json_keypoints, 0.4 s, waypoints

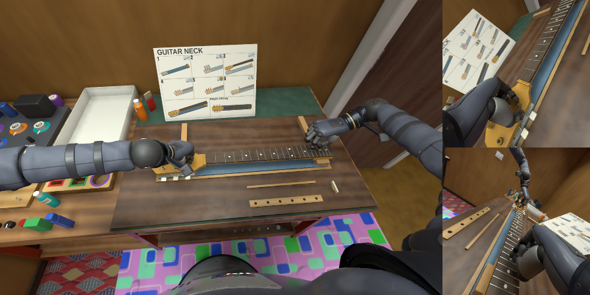R 469 -396 931, -6 34 -94, 9 94 33, 0, tips 21 44 80, 19 40 121, 6 43 75, -10 40 66, -22 39 60. L 474 52 923, -1 0 -100, -80 60 1, 10, tips 15 -29 124, 15 -64 125, 7 -43 74, -10 -41 66, -22 -39 59. Base. Head -9 54. Camera 121 -11 1493, 58 -9 -81, -16 -99 0
{"right": {"points": [476.5, -436.3, 1044.1, 467.9, -405.4, 928.0, 469.6, -386.6, 934.6], "thumb": [21.0, 44.2, 80.2], "index": [18.6, 40.3, 121.1], "middle": [5.8, 43.2, 74.5], "ring": [-10.0, 40.2, 66.0], "little": [-22.0, 38.8, 60.1]}, "left": {"points": [474.7, 52.5, 1042.6, 461.6, 61.2, 922.7, 485.6, 43.4, 922.5], "thumb": [15.1, -29.0, 124.4], "index": [15.1, -64.4, 125.0], "middle": [6.7, -43.3, 73.8], "ring": [-10.2, -40.6, 66.4], "little": [-21.5, -39.4, 59.1]}, "base": [0.0, 0.0, 0.000], "head": [-0.157, 0.943]}

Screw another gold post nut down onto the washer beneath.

{"right": {"points": [476.9, -436.5, 1040.3, 467.8, -405.8, 924.2, 469.6, -386.8, 930.9], "thumb": [21.0, 44.3, 80.3], "index": [18.2, 40.4, 121.1], "middle": [5.8, 43.1, 74.6], "ring": [-10.0, 40.2, 65.9], "little": [-22.5, 38.3, 60.5]}, "left": {"points": [476.0, 52.9, 1040.7, 460.4, 49.8, 920.8, 490.5, 55.8, 920.6], "thumb": [15.3, -28.8, 124.4], "index": [14.5, -65.9, 126.2], "middle": [6.6, -43.3, 73.3], "ring": [-10.3, -40.7, 66.1], "little": [-21.3, -39.4, 59.1]}}
